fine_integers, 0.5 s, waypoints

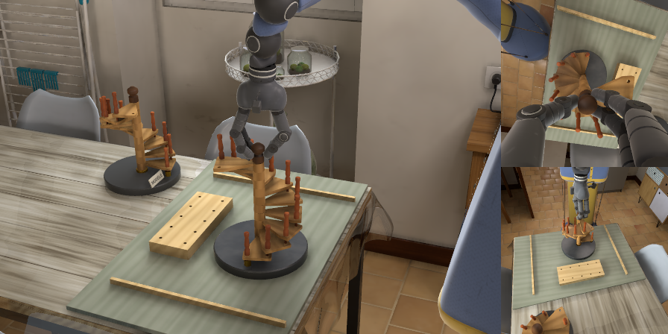R 690 -27 1046, 6 1 -100, 91 42 6, 18, tips 0 -20 176, 15 21 178, -15 19 178. Base. Camera -166 1087 1735, 55 -69 -46, -79 -61 -3
69003,-2664,104648,16725,26020,604,1761,0,-2016,17604,1517,2090,17769,-1517,1900,17783,0,0,0

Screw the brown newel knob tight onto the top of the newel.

69308,-2868,104724,5350,30640,925,2405,0,-2362,17603,1517,2310,17760,-1517,2374,17785,3,7,-1
